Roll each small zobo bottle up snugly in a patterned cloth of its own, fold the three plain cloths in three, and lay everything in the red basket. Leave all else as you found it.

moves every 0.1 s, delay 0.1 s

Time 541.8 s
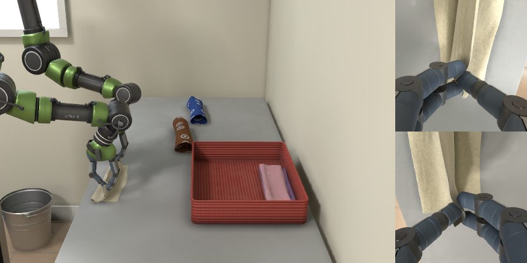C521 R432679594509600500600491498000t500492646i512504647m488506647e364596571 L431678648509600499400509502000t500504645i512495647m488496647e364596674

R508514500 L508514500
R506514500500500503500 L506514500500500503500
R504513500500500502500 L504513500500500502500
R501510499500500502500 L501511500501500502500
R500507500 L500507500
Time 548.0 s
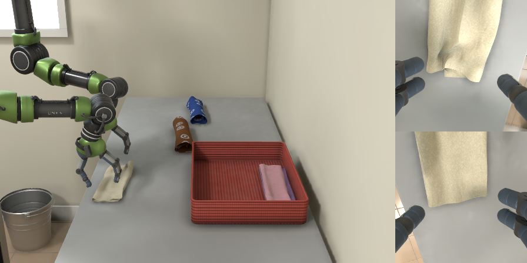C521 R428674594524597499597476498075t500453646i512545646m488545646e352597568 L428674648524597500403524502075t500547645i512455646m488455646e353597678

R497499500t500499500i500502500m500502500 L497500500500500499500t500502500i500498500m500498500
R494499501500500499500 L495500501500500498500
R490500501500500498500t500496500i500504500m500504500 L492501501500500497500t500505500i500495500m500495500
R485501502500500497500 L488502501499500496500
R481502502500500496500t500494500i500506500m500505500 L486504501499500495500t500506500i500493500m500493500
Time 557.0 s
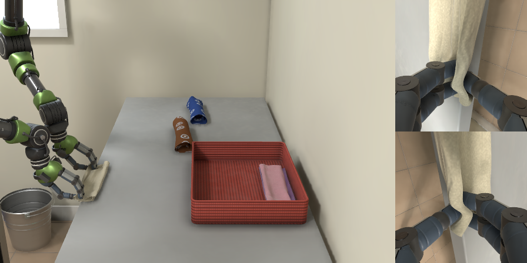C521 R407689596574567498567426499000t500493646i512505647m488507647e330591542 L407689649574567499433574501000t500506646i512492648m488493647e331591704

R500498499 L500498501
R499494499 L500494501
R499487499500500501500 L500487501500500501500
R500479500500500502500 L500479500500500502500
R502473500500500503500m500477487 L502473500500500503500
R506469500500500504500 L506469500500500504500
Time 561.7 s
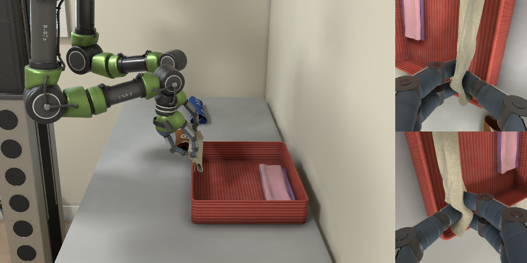C521 R497648588554584499584446499000t500493646i512505647m488506647e401596555 L497647640554584499416554502000t500505645i512493648m488493647e402596675

B514498500
hold
hold
hold
hold
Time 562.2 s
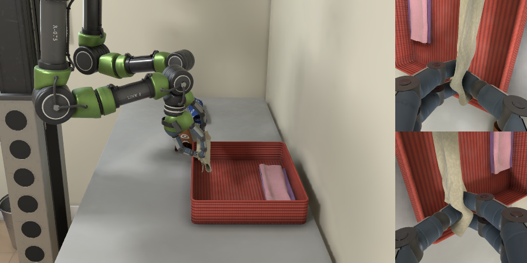C521 R503647587555584499584445499000t500493646i512505647m488506647e408596554 L503647639555584498416555502000t500505645i512493648m488493647e409596674

hold
hold
hold
hold
hold
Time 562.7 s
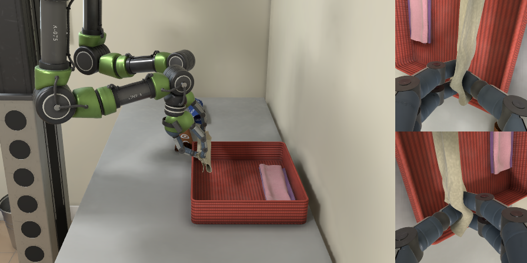C521 R504648587554584499584446499000t500493646i512505647m488506647e408596554 L504647639554584498416554502000t500505645i512493648m488493647e409596674

R504499500500500499500 L504499500500500499500
R512500500500500497500 L512500500500500497500
R523501499500500496500 L523501500500500496500
R531502499500500495500 L531501500500500494500
R535502499500500494500 L536502499500500494500
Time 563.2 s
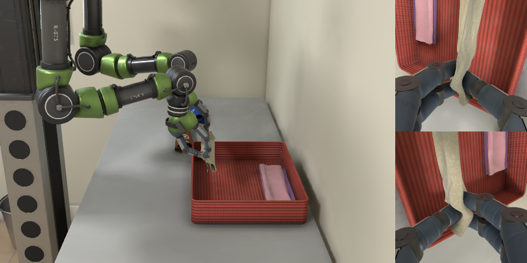C521 R508648587557582499582443499000t500493646i512505647m488506647e410596555 L508647639557582498418557502000t500505645i512493648m488493647e411596673

R537502499500500493500 L537502499500500493500
R537502499499500493500 L537503499500500493500
R537503499499501493500 L537503499500500493500
R537503499499500493500 L537504499500500493500
R537505499500500493500 L537505500500500493500
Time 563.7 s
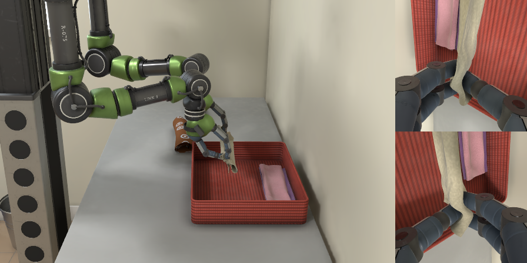C521 R523649586564577499577436499000t500493646i512505647m488506647e419597559 L524649639564577498423564502000t500505645i512493648m488493647e419597670

R538505499500500493500 L538505500500500493500
R538505498500500493500 L538505499500500493500
R538506498500500493500 L538506499500500493500
R538508499500500493500 L537508500500500493500
R537510499500500493500 L537509500500500493500
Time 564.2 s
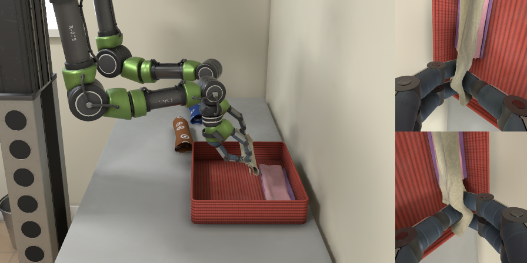C521 R539651586571571499571429499000t500493646i512505647m488506647e428597561 L539651639571571498429571502000t500505645i512493648m488493647e429597666

R537511499500500494500 L537511499500500494500
R536513499500500494500 L536513499500500494500
R536514499500500494500 L536515499500500495500
R534517499500500495500 L534517500500500495500
R532520498500500496500 L533520500500500496500
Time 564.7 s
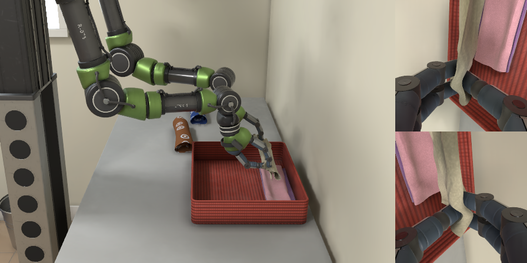C521 R555656586576565499565424499000t500493646i512505647m488507647e439595564 L555656638576565498435576502000t500505645i512493648m488493647e440595663

R529524498499500497500 L529524500500500497500
R526526499 L526526499500500497500
R520525499 L520524500
R514521499500500499500 L514521500
R508518499 L508518500
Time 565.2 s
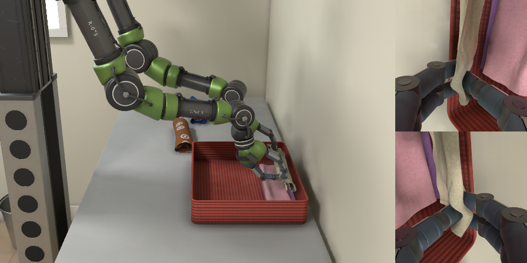C521 R566666586579562498562421499000t500493646i512505647m488507647e452591567 L566666638579561499439579502000t500505645i512493648m488493647e452591661

R504516500 L504516500
R501514500 L500514500500500501500
R499512500500500501500 L498512501
R496510500500500502500 L495511501500500502500
R493509500 L494509501
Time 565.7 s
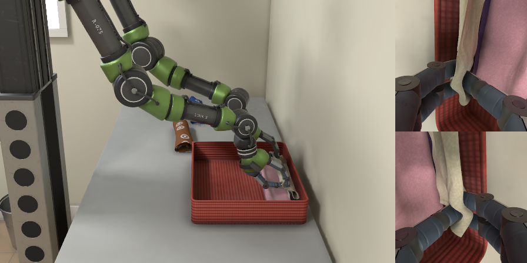C521 R568672586579562498562421499000t500493646i512505647m488507647e457589568 L568672638579562498438579502000t500505645i512493648m488493647e458588659

R491508500500500502500 L492508500500500502500
R490508500500500502500 L490507500500500502500
R489507500500500502500 L489507500500500502500
R490507500500500502500 L489507501500500502500
R490506500500500502500 L490506501500500502500
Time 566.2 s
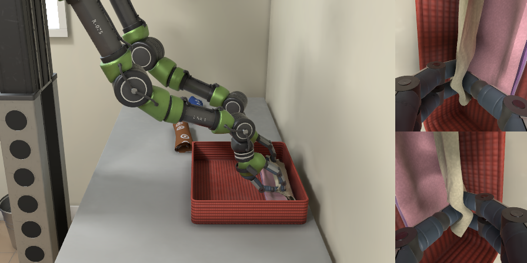C521 R565676586577564498564423499000t500493646i512505647m488507647e457589568 L565676638577564498436577502000t500505645i512493648m488493647e458589659

R491506500 L491506501
R492505500 L492505501
R493503500 L493503500
hold
L497500500
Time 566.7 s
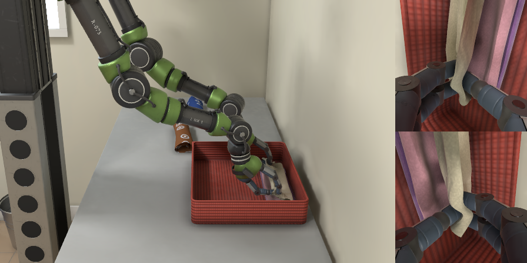C521 R562678586576565498565424499000t500493646i512505647m488507647e456590568 L562678638576565498435576501000t500505645i512493648m488493647e456589659

hold
hold
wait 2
R501498500500500501500 L501498500500500501500t500472482m500523487
R502497499500500502500t500522487i500482491m500483491 L502497500500500502500t500479488i500520490m500518491
R503496499500500503500t500505496i500497497m500497497 L503496500500500503500t500496496i500504496m500504497
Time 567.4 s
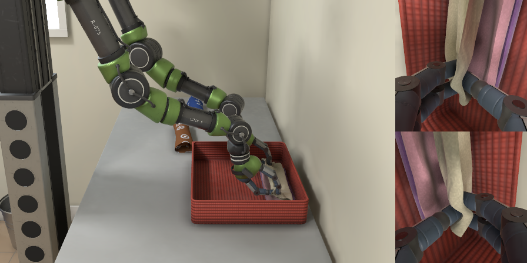C521 R561678586576565499565424499000t500493646i512505647m488507647e455590568 L561678638576565498435576502000t500505645i512493648m488493647e456589659

R503496499t500498499i500503499m500501499 L503496501t500503499i500500498m500500499
R503496500500500502500t500489500i500511500m500510500 L503496501500500502500t500513500i500490499m500490499
R502497500500500503500t500493501i500507500m500506500 L502496501500500502500t500507501i500495500m500496500
R502496498500500503500t500489500i500512500m500511500 L502496501500500503500t500513501i500489500m500489500
R501496496500500504500t500496500i500504500m500504500 L502496503500500504500t500504500i500496500m500495500
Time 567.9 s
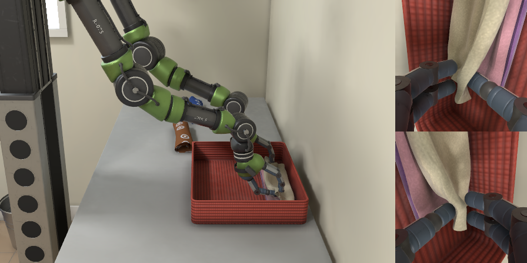C521 R563677586573568499568427499011t500485646i512513647m488513647e458589568 L563677638573568498432573502010t500514645i512487647m488487646e459588659

R500496493t500494500i500507500m500507500 L501496507t500507500i500493500m500492500
R499496490 L500496510t500503500i500496500m500496500
R498497487t500495500i500505500m500506500 L498496513t500505500i500494500m500495500
R497497485i500504500 L497496515
R497496484t500496500i500504500m500504500 L496497517t500504500i500495500m500495500
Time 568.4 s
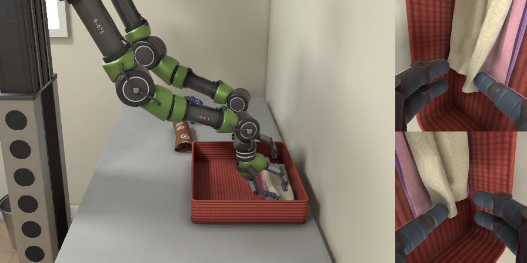C521 R563676583571571499571429499025t500478646i512521647m488521646e459588567 L564676641571570498430571502025t500522646i512480647m488480647e460588660

R496497483t500496500i500504500m500504500 L497497518t500503500
R496497484t500496500i500504500 L497497516t500503500i500497500m500496500
R495498486t500496500i500504500m500504500 L497498514t500504500i500496500m500496500
R496497489 L497498511i500497500
R496496492t500497500i500503500m500503500 L496497508t500503500i500497500m500497500
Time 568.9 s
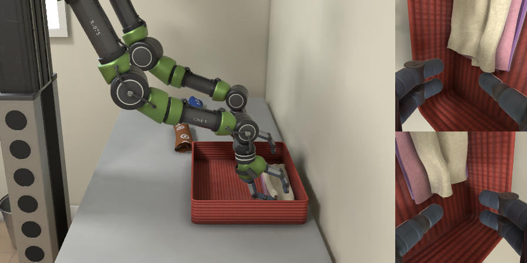C521 R562675576571571499571429499038t500472646i512527647m488527647e456590565 L563675648571571498429571502038t500528646i512473647m488473647e457589663

R495494495 L495493506
R493490497500500501500t500497500i500503500m500503500 L494489504500500501500t500503500i500496500m500497500
R491486498500500502500 L492485502500500502500t500503500i500497500m500497500
R490482499t500496500i500504500m500504500 L490482501t500504500i500496500m500497500
R489480499500501502500 L489480501500500502500i500497500m500497500
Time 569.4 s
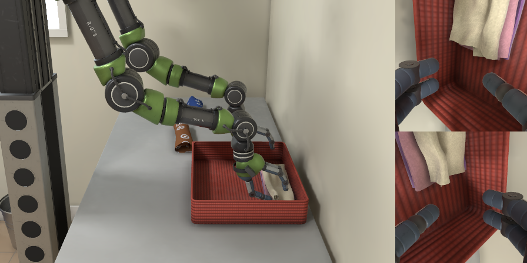C521 R560672574570572499572430499045t500468646i512530647m488530647e453591564 L561672650570571498429570502045t500532646i512469647m488469647e454591664

R488479500500501503500t500496500i500504500m500504500 L488479500500500503500t500504500i500496500m500496500
R488479501t500497500i500504500m500504500 L487479500m500496500
R487480502500500503500t500496500i500504500m500504500 L487479498500500503500t500504500i500496500m500496500
R486480503i500504500m500504500 L486481498t500504500i500496500m500496500
R486480504500500502500t500496500i500504500m500504500 L487481496500500502500i500496500m500496500
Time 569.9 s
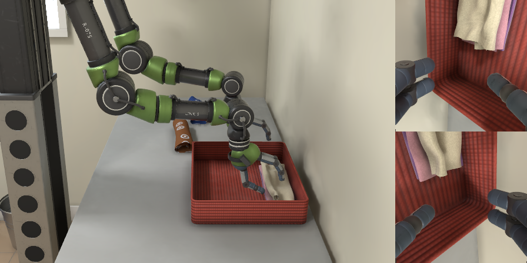C521 R555664574567574498574433498056t500463646i512536647m488536647e447593563 L556664650567574498426567502055t500537646i512464647m488464647e448593665

R487483505 L487483496t500503500
R489486505500500501500 L489486496
R492491503 L492491498500500501500t500501500
hold
hold
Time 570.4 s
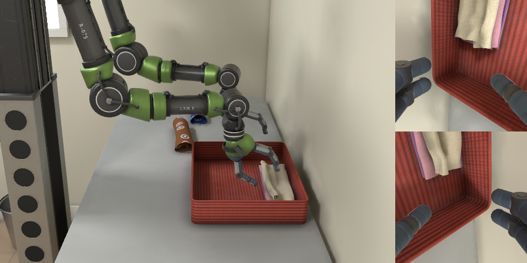C521 R551659576566575498575434499062t500460646i512539647m488539647e443594563 L552659649566575498425566502061t500540646i512461647m488461647e444594665

hold
hold
R501499501501501501500 L501499499500498501500
R503500502502503502500t500501500i500499500m500499500 L502500498499496502500t500499500i500501500m500501500
R506501503504506504500t500504500i500497500m500497500 L505501496497494503500
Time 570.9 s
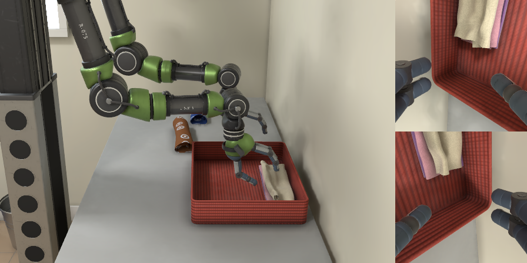C521 R551659576566575498575434498062t500460646i512539647m488539647e443594563 L552659649565576499424565501061t500540646i512461647m488461647e444594665

R508503505505509505500t500502500i500498500m500498500 L508503495495491505500
R511504506507512506500t500506500i500496500m500496500 L511504493493489506500t500495500i500504500m500504500
R513505507508514506500t500501500i500498500m500498500 L512505492492486507500t500497500i500503500m500503500
R514506507509515507500t500504500i500497500m500497500 L513505492491485507500t500494499i500505499m500505499
R513506508510516507500t500501500i500499500m500499500 L513505492491484507500t500498500i500502500m500502500
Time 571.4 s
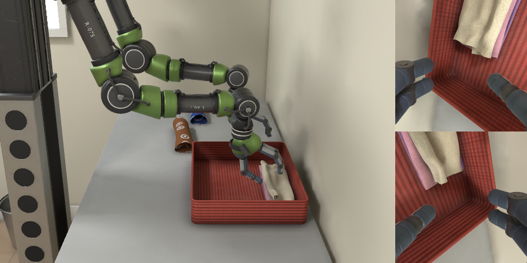C521 R555660578560580496578441482054t500464646i512535647m488535647e450592564 L556661646560580501421559485055t500536646i512464647m488464647e451592664

R513506508510516506500i500499500m500499500 L513505492491484507500t500496500i500503500m500503500
R513505508510516506500 L512505492491484507500t500500501i500500501m500500501
R513505508510516505500t500504499i500497499m500497499 L512505492490483506500t500496500i500503500m500503500
R512505507510517505500t500502500i500497500m500497500 L512506492490483505500t500499500i500501500m500501500
R511506507510517504500t500506499i500495500m500495500 L511506492490483504500t500496499i500503499m500503499
